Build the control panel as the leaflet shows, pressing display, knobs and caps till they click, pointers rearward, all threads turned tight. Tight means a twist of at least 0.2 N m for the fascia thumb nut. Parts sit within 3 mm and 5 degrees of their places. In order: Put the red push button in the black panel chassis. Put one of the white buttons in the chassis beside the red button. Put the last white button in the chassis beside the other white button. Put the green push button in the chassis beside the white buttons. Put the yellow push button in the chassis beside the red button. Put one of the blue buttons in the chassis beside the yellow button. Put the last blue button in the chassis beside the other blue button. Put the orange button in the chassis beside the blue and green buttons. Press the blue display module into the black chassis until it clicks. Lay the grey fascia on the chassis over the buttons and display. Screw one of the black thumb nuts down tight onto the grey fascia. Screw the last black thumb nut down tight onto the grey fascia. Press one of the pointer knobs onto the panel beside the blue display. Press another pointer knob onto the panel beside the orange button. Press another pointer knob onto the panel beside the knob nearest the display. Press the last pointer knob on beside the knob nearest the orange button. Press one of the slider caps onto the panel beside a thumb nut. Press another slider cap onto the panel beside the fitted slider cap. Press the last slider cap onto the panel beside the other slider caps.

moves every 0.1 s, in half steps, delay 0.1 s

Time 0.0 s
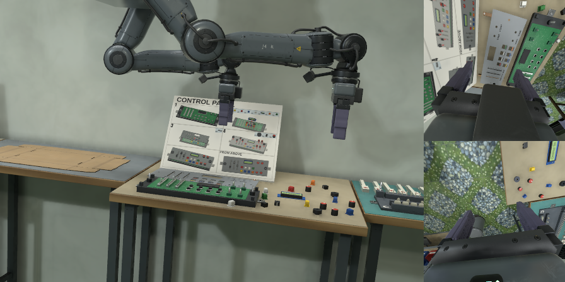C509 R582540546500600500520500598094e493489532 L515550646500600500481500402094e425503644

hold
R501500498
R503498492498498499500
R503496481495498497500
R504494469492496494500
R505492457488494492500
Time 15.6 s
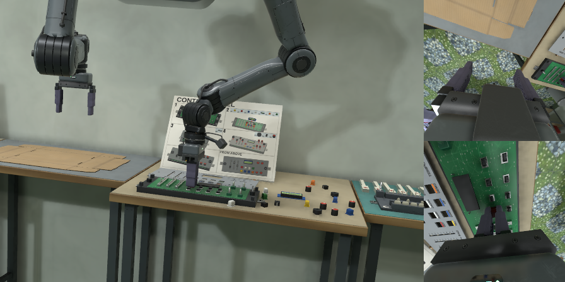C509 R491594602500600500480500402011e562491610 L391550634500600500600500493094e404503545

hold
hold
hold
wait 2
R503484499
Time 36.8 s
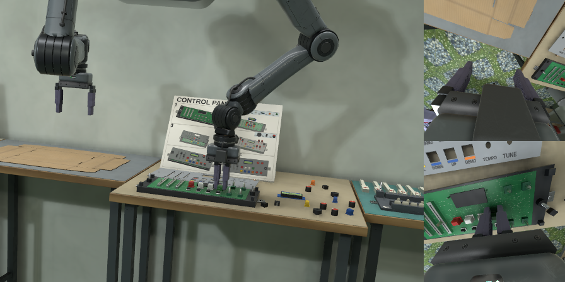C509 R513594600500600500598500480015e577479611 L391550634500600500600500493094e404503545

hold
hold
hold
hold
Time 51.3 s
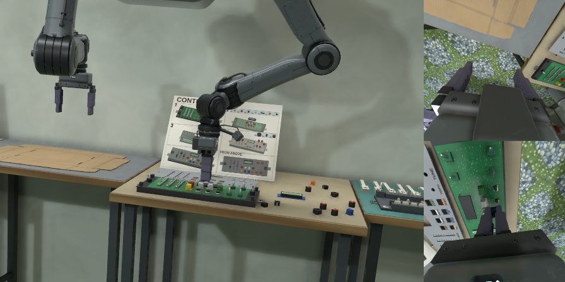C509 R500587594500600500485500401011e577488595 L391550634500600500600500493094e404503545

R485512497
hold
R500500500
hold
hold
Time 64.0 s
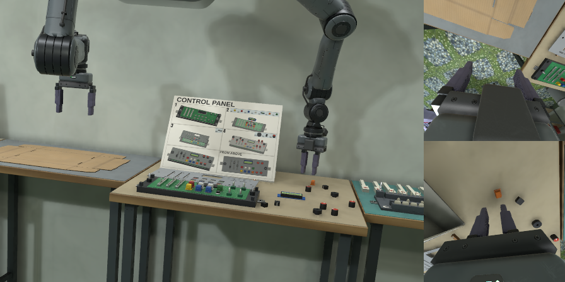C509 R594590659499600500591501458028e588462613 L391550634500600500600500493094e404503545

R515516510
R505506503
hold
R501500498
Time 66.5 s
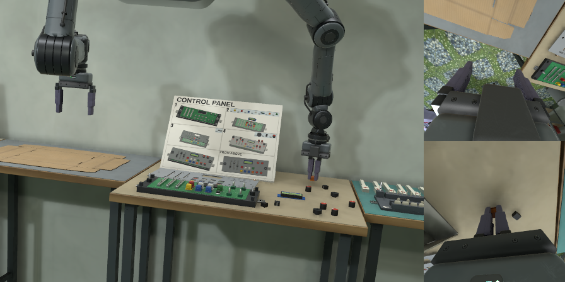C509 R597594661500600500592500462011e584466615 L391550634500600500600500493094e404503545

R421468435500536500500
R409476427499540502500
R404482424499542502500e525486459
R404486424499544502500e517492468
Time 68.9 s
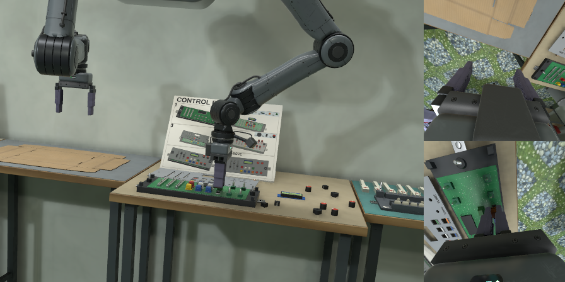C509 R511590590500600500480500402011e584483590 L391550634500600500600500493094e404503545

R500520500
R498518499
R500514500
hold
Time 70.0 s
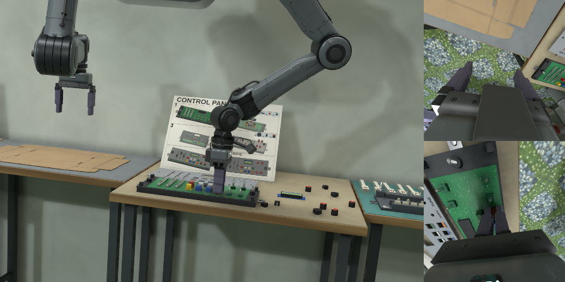C509 R512594590500600500481500402014e582485591 L391550634500600500600500493094e404503545

hold
hold
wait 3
R500484500
R502466501500500500524
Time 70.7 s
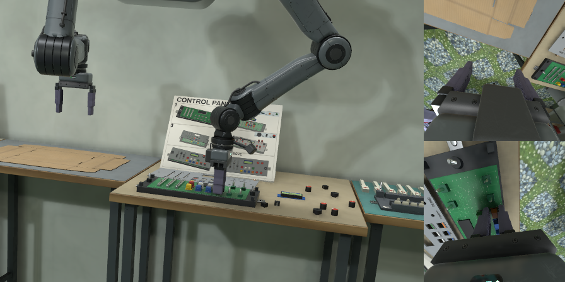C509 R512594590500600500481500402020e582485591 L391550634500600500600500493094e404503545

R520462509
R544468517
R570476528
R587484535500498500500e547438495
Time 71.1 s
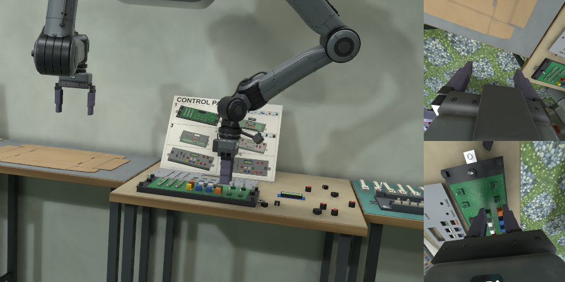C509 R516587592500600500481500402036e588479589 L391550634500600500600500493094e404503545

R599490540e543436493
R602496542e538440487
R604502543500498500500e532448485
R604506543e525454488
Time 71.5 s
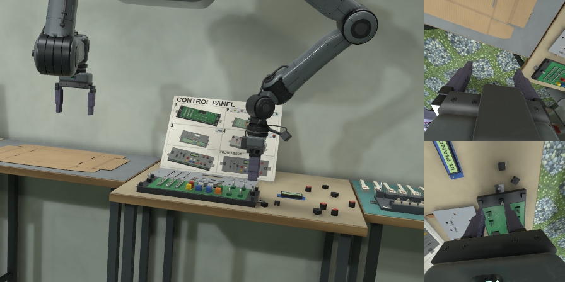C509 R540584602500600500482500402044e597465587 L391550634500600500600500493094e404503545

R602512542
R599518540
R583524534
R566526527501498498500
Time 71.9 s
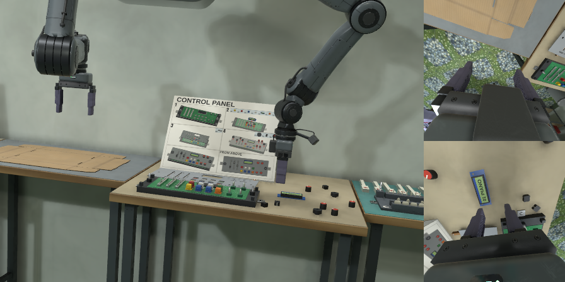C509 R562588611500600500482500402044e601458585 L391550634500600500600500493094e404503545

R544530517
R523530508
R508518503
R502504501500500500500
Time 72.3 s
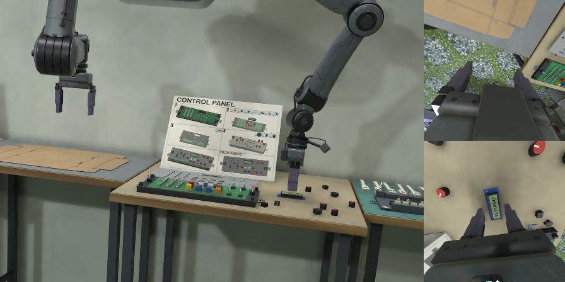C509 R571594615500600500483500401044e600460586 L391550634500600500600500493094e404503545

hold
hold
R500516500
R500530500500502500500
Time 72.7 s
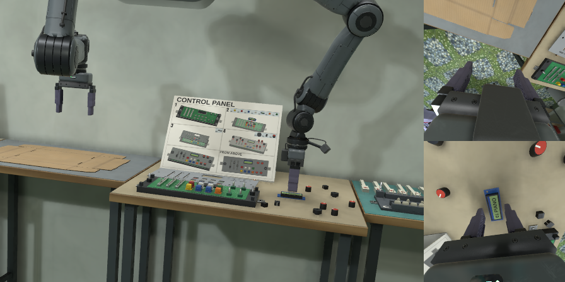C509 R571594615500600500483500401044e600460586 L391550634500600500600500493094e404503545

R499528502
R501520503
R500510500
hold
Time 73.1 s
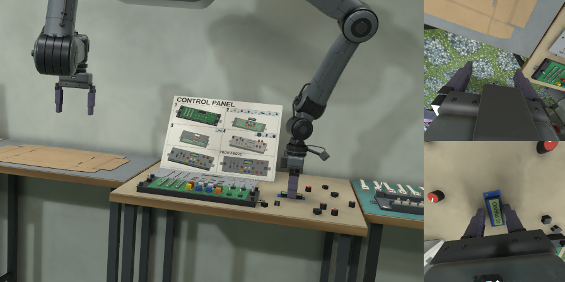C509 R571600615500600500482500402044e598464588 L391550634500600500600500493094e404503545

hold
R503500499500500500460
R500500500500500500460
R500500500500500500460
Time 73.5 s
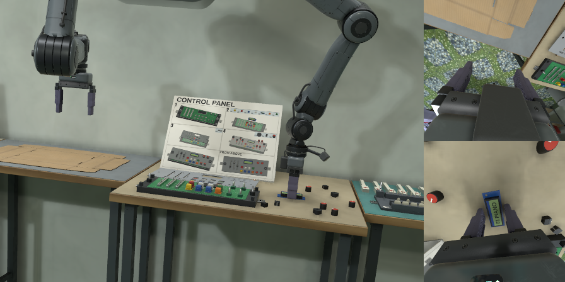C509 R571600615500600500482500402044e598464588 L391550634500600500600500493094e404503545

hold
hold
R500500500500500500464
hold
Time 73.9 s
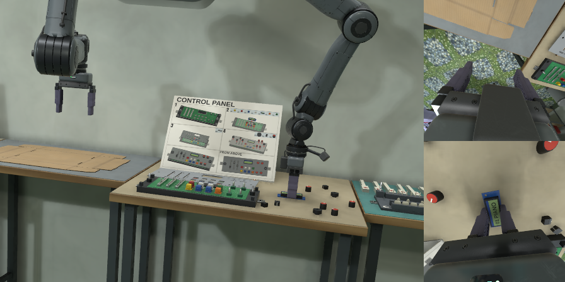C509 R571600615500600500482500402027e598464588 L391550634500600500600500493094e404503545

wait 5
R500486500
R497470501
R486456500
R465450498
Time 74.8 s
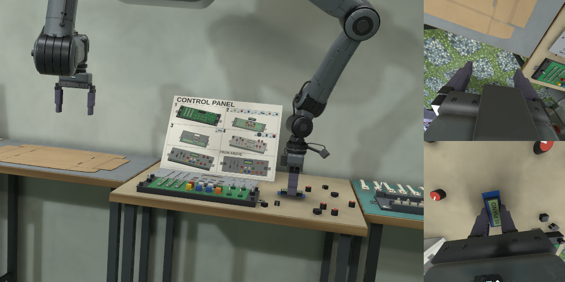C509 R571597615500600500482500402026e599462587 L391550634500600500600500493094e404503545

R435454497
R408462496e494506516
R390472496500502500500e484522528
R385480495e475536534
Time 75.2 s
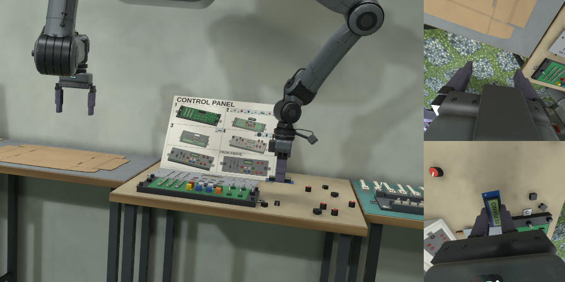C509 R560588614500600500482500402026e600459587 L391550634500600500600500493094e404503545

R384490494
R384496494
R384500494
R385506495
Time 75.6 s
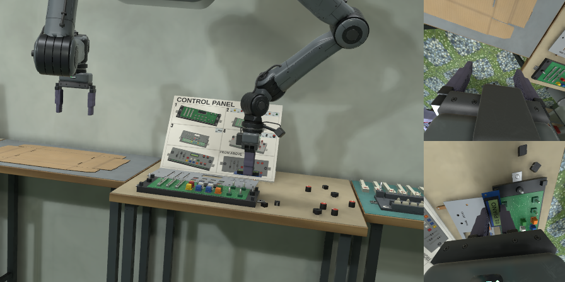C509 R531584613500600500481500402026e593470595 L391550634500600500600500493094e404503545

R400512495
R417516495500502500500e439550529
R443522498
R466522501
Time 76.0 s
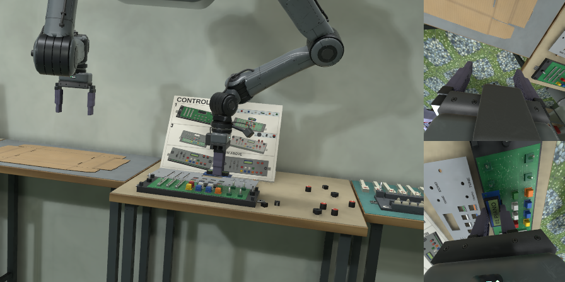C509 R509586611500600500481500402026e579483602 L391550634500600500600500493094e404503545

R484514499
hold
hold
hold
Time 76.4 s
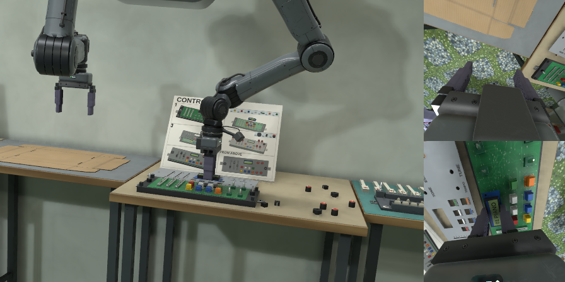C509 R504589611500600500481500402026e574486603 L391550634500600500600500493094e404503545

R500504500
R502510501
R502514501
R500516500
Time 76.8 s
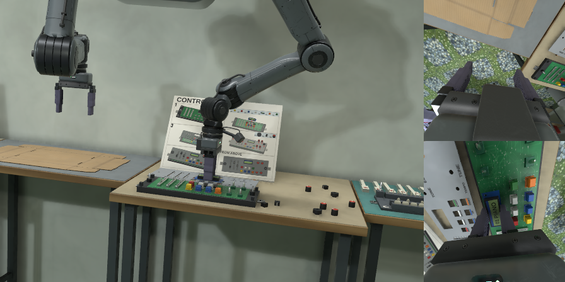C509 R504590611500600500481500402026e574487603 L391550634500600500600500493094e404503545

R498514499
R498510499
hold
R500502500
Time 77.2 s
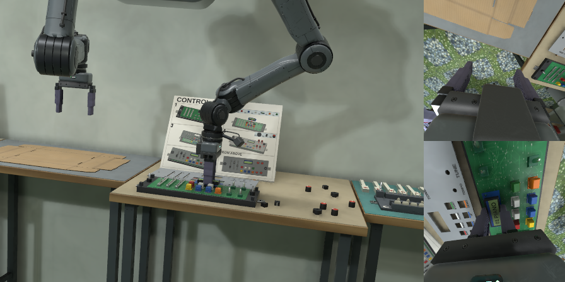C509 R504593611500600500481500402026e573487603 L391550634500600500600500493094e404503545

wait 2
R500502500
R500506500
R500514500
R501520498
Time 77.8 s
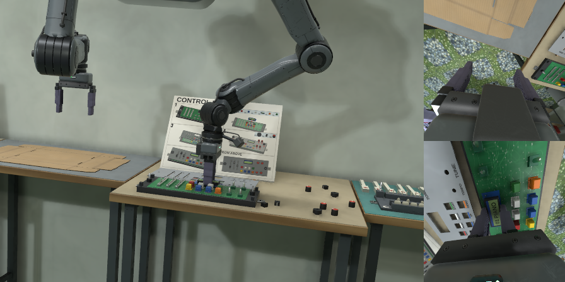C509 R504594611500600500481500402026e573488603 L391550634500600500600500493094e404503545

R500520500500500500500
hold
hold
hold
R500508500
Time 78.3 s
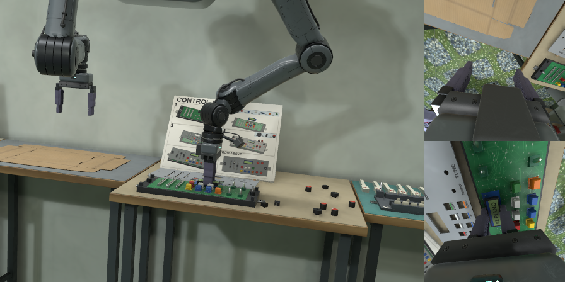C509 R504594611500600500481500402026e573488603 L392550634500600500600500493094e404503545

R500498500
R500496500
hold
hold
hold
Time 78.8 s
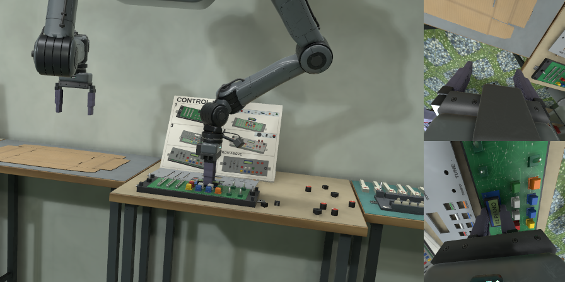C509 R504594611500600500481500402026e573488603 L391550634500600500600500493094e404504545

R500500500
R500504500
hold
R500504500500500500511
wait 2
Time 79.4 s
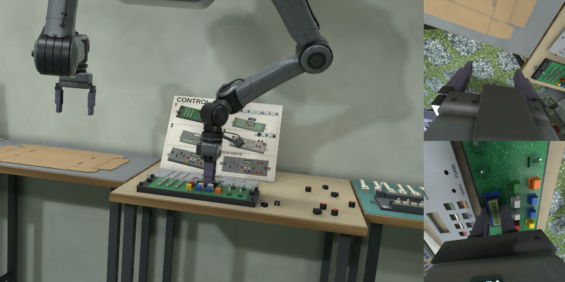C509 R504594611500600500481500402026e573488603 L391550634500600500600500493094e404503545

hold
hold
hold
R502482501
R501466503500500500540
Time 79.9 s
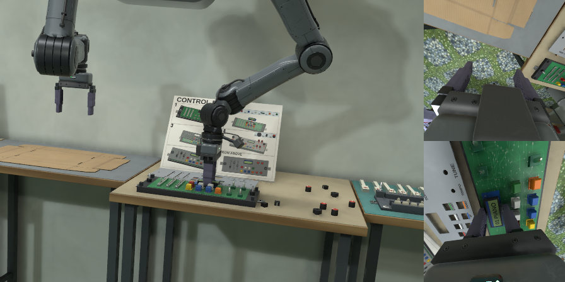C509 R504594611500600500481500402037e573488603 L391550634500600500600500493094e404503545

R497466522500502500540
R493474543500502500540e490494525
R486484568500504500540e477496538
R485496584498504499540
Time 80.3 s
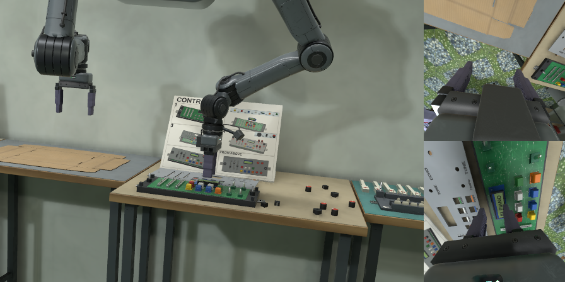C509 R504588616500600500480500402037e574486605 L391550634500600500600500493094e404503545

R485508579498504499540
R487516569500504500530
R493522546
R497524527500502500500
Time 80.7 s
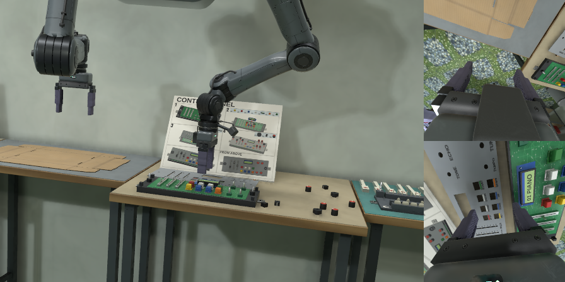C509 R501588631500600500477500403077e566487613 L391550634500600500600500493094e404503545

R498516511
hold
hold
hold
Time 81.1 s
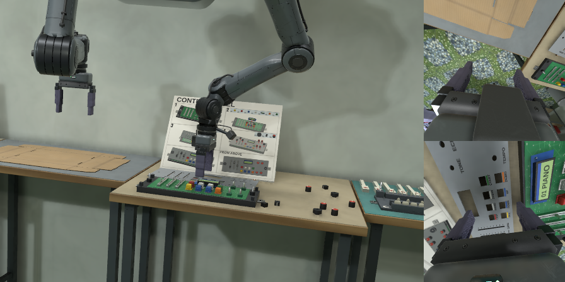C509 R500592637500600500476500403093e563488614 L391550634500600500600500493094e404503545

hold
R500516500
R500530500
R500528500
R499518502
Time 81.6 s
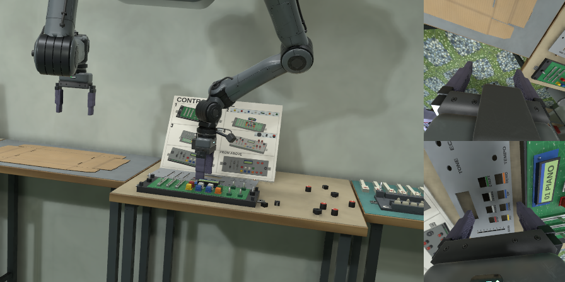C509 R500595637500600500476500403093e562489614 L391550634500600500600500493094e404503545

R501510503
R500504500
hold
R500498500502500501460
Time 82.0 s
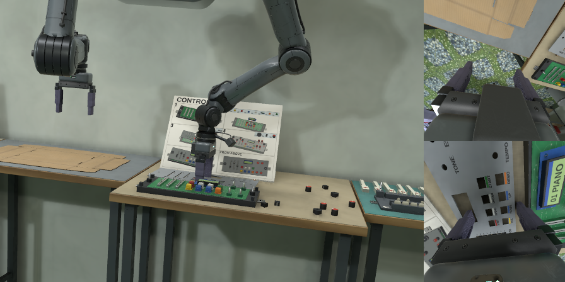C509 R500598637500600500476500403093e561490614 L391550634500600500600500493094e404503545

R500500500500500500460
R501500498500500500460
R500500500500500500460
R500500500500500500490
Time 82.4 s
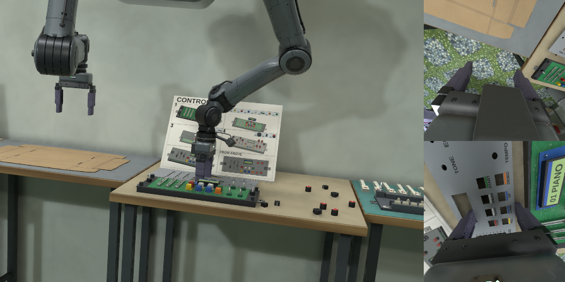C509 R500598637500600500476500403085e561489613 L391550634500600500600500493094e404503545

R499500502500500500490
R500500500500500500490
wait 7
R499478502
R499456502
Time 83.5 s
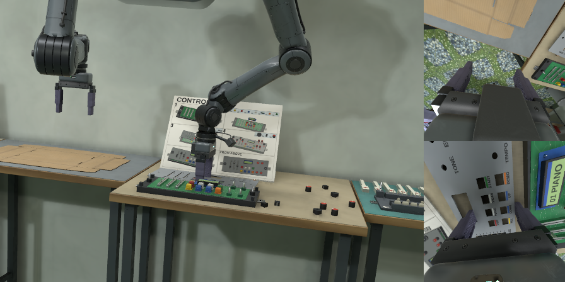C509 R500598637500600500476500403085e561490613 L391550634500600500600500493094e404503545

R502448501
R501450498
R498458484
R498468467500498500500e517492497
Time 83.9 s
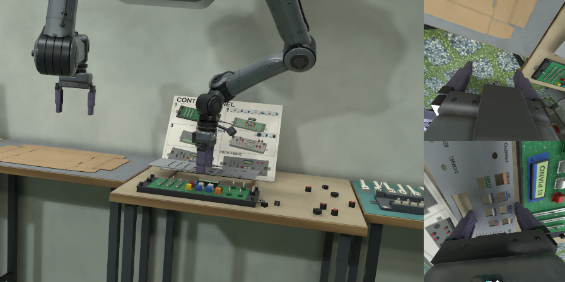C509 R500588637500600500476500403085e565487614 L391550634500600500600500493094e404503545

R496476445e517496490
R496480430500498500500
R494486419500496500500
R495494415
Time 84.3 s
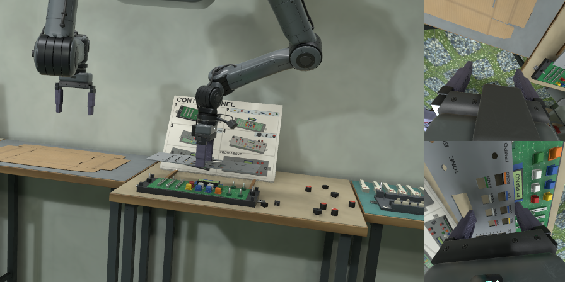C509 R499582626500600500477500403085e569486611 L391550634500600500600500493094e404503545

R494500416500496500500
R494504419
R495510429500498500500
R496516442e503504485
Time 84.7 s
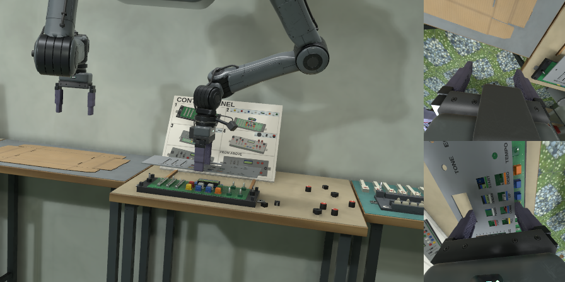C509 R498581609500600500479500402085e572488603 L391550634500600500600500493094e404503545

R496520463500498500500e500502493
R498520484
R500516493
R501512498
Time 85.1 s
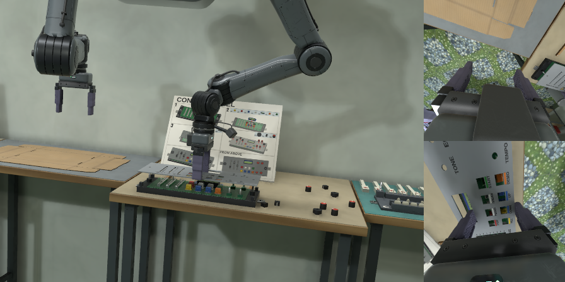C509 R497586598500600500481500402085e572490601 L391550634500600500600500493094e404503545

R500508500
R499506502
hold
R500500500
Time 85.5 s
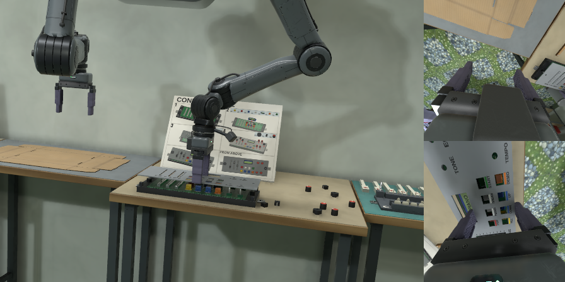C509 R497588598500600500481500402085e572490601 L391550634500600500600500493094e404503545

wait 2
R500500500
R500502500
R500504500
R500504500
